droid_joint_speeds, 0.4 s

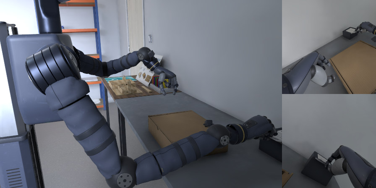R joints 23 8 -3 82 7 -18 2, 736 -248 85, 77 1 -64, 64 1 77, 0, tips 15 41 124, 16 54 126, 7 44 64, -9 41 57, -21 41 52. L joints 58 52 -52 117 62 -70 53, 529 142 171, -6 -33 -94, -98 17 0, 17, tips 15 -24 124, 15 -69 125, 6 -43 74, -10 -40 66, -22 -39 59. Torso joints 641. Base. Camera 136 -804 433, 25 94 -25, 96 -27 -4

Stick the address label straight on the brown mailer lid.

[0.03, 0.00, 0.00, 0.04, 0.00, -0.07, 0.00, 1.00, 0.000, 0.000, 0.000, 0.000, 0.000, 0.000, 0.000, 0.003, -0.004, -0.001, 0.006, -0.004, 0.000, 0.000, 0.000, 0.00, 0.01, 0.00, 0.01, 0.00, 0.00, 0.00, 0.82, 0.000, 0.000, 0.000, 0.000, 0.000, 0.000, 0.000, 0.000, 0.000, 0.000, 0.000, 0.000, 0.000, 0.000, 0.000, 0.000, 0.000, 0.000, 0.000]
